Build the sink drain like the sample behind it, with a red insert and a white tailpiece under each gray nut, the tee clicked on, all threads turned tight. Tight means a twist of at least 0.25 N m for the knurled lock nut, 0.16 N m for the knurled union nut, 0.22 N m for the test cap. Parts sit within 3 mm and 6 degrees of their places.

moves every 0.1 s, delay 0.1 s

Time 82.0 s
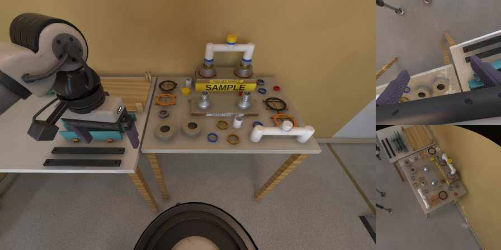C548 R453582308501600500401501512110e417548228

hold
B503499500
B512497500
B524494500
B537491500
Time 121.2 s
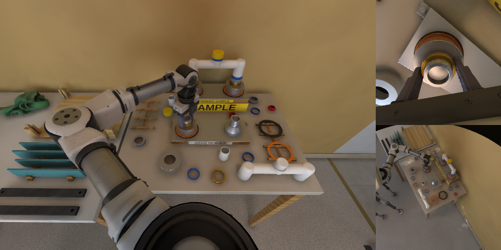C548 R498636375500600500573500568057e434572310

R499501500500561500500e500501500
R499501500500561500500
R500502500500558500510
R500501500500545500509e500501500
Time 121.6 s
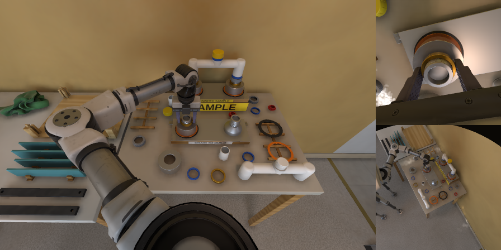C548 R498635375501600500599499489057e434573310

R499501500500531500500
R499501500500516501500
R500501500
hold
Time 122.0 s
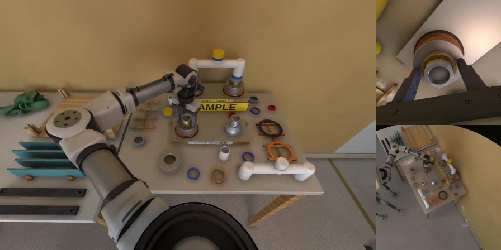C548 R498635375500600500583500444066e434573310

hold
hold
hold
R500500500500475500500
R500500500500450500500e500498500
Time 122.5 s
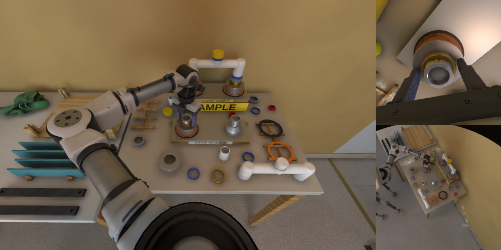C548 R498636375500600500589500454066e434573310

R500500500500437500500
R500500500500437500500e500496500
R500500500500437500500
R500500500501436500500e500497500
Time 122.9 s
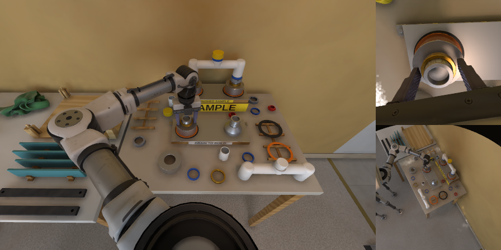C548 R498637375500600500596500529066e434574310

R500500500501436500500e500495499
R500500500500436500500
R500500500500437500500e501498501
R500499500500437500500e500495500
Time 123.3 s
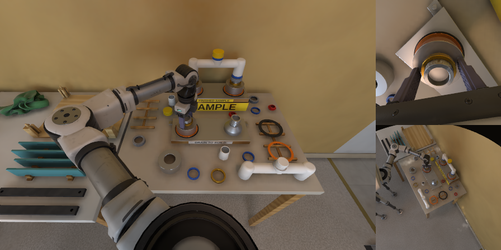C548 R498635375500600500536500593066e434571310

R500500500500436500500
R500501500500436500500e501495500
R500500500500436501500
R500500500500437501500e501493500
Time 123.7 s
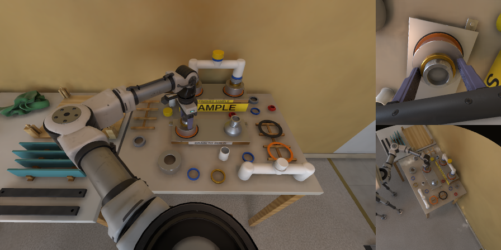C548 R498636375500600500450500587066e435570310

R500499500500437500500
R500500500501436500500e500496500
R500500500500436500500e500496500
R500500500500437500500e501493500
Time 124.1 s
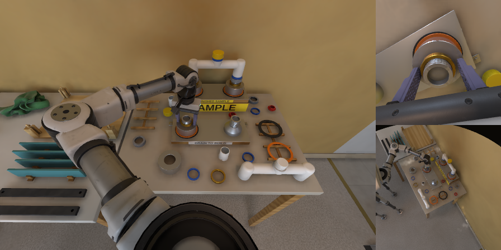C548 R498637375500600500401500515066e435569310

R500500500500437500500
R500500500500436500500e501494500
R500500500500436500500
R500500500500439500485e502491500
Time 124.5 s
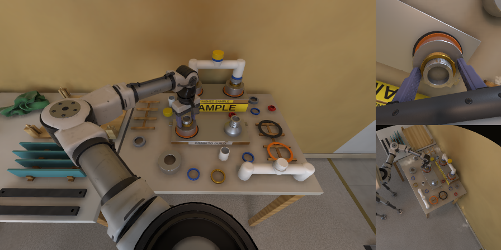C548 R498637375500600500427500432066e435567310

R500500500500453500500
R500500500501473500500
R500500500500509500500
R500500500500542500500e500503501
